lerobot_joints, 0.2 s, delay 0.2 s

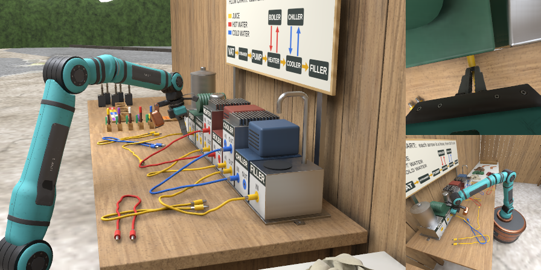R joints -37 18 86 -10 66 -137, 726 462 61, 24 -2 -97, -5 -100 1, 7. Base. Camera 179 -1420 536, 31 92 -24, 95 -32 -1
{"j1.pos": -37.1, "j2.pos": 18.0, "j3.pos": 86.3, "j4.pos": -9.9, "j5.pos": 65.7, "j6.pos": -136.9, "grip.pos": 7, "forward.pos": 0.0, "left.pos": 0.0, "turn_left.pos": 0.0}

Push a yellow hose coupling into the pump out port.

{"j1.pos": -37.6, "j2.pos": 17.1, "j3.pos": 87.6, "j4.pos": -10.8, "j5.pos": 63.9, "j6.pos": -135.9, "grip.pos": 0, "forward.pos": 1.0, "left.pos": 0.1, "turn_left.pos": -0.1}
